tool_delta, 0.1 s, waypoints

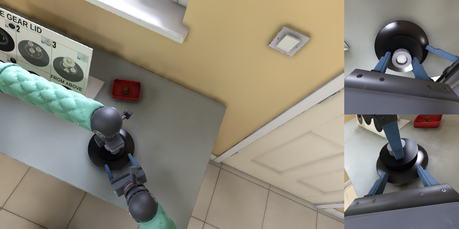R -35 871 192, -42 52 74, 87 0 50, 80. L -70 837 253, 0 100 0, 60 0 -80, 58. Camera 905, 17 89 42, 98 -18 0

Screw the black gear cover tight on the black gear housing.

R492499506500496501501 L501501501500500457460
